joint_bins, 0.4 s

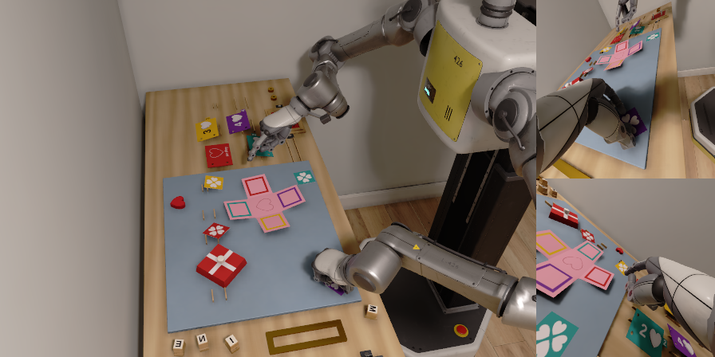R joints 29 48 -61 135 3 -83 72, 524 -142 66, 18 3 -98, 97 14 19, 0, tips 27 85 102, 31 119 131, 6 44 70, -11 41 63. L joints 15 74 -40 129 74 -44 -5, 448 281 8, -13 -10 -99, -58 81 -1, 9, tips 17 -33 119, 18 -70 120, 7 -47 76, -11 -43 68. Torso joints 711. Base. Camera 719 895 942, -13 -72 -68, -98 18 0

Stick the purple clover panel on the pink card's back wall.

128 128 128 128 128 128 128 0 128 128 128 128 128 128 128 128 128 128 128 128 129 132 131 132 131 127 131 61 127 132 129 127 125 129 128 127 129 128 128 129 128 128 128 128
